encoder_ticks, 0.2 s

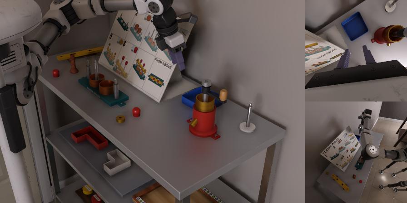R joints -24 106 73 106 84 91 -55, 683 -272 176, 26 -15 -95, -49 -87 1, 40. Torso joints 596. Base. Camera -301 -924 745, 68 52 -52, 61 -79 -1
1772,3259,2882,3249,2999,3079,1424,40,596,0,0,2048

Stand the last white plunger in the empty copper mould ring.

1867,3255,2904,3163,3017,3067,1479,40,595,0,0,2048
